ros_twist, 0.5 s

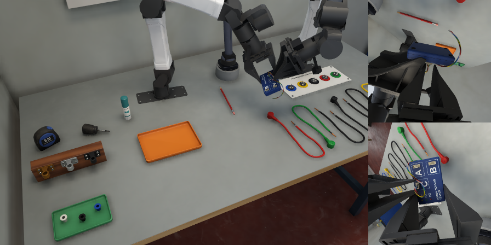R 264 34 156, 25 50 -83, -26 -79 -56, 54. L 291 48 177, -26 -78 -57, 97 -19 -18, 16. Camera 1023 -448 751, -71 17 -68, 26 97 -2

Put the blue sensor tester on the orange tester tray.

right_twist: {linear: {x: -0.015, y: -0.046, z: -0.038}, angular: {x: -0.04, y: 0.02, z: -0.03}}
right_gripper: {position: 0.044}
left_twist: {linear: {x: 0.026, y: 0.028, z: 0.033}, angular: {x: -0.01, y: -0.05, z: 0.03}}
left_gripper: {position: 0.016}
